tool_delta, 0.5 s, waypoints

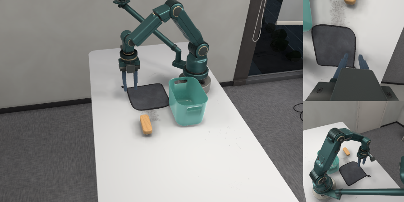R -88 719 995, 0 100 0, -97 0 -23, 33. Camera 1709, 0 62 78, 100 0 0

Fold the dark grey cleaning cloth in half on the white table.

R506499550503500496500
